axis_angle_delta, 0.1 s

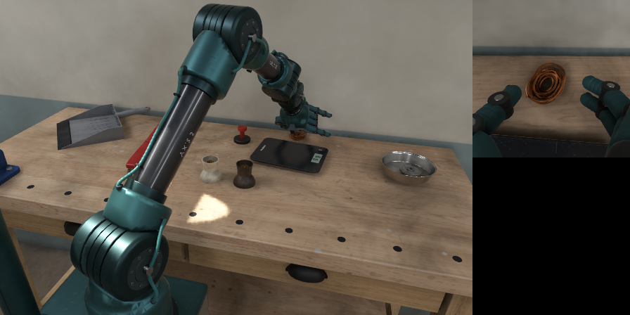R 775 -236 55, 70 -12 -71, -3 -99 13, 67, tips 0 -43 141, 35 101 130, 12 42 143, -12 42 143, -35 100 131. Camera -395 -315 562, 85 22 -48, 25 -97 0

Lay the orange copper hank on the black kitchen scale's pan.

position: 1.2 0.1 -2.9; rotation: -0.58 0.81 -0.04 0.2; gripper: 6.6; thumb: 0.0 0.1 -0.1; index: 0.0 0.2 -0.1; middle: 0.0 -0.1 0.0; ring: 0.0 0.0 0.0; little: 0.0 0.4 -0.4
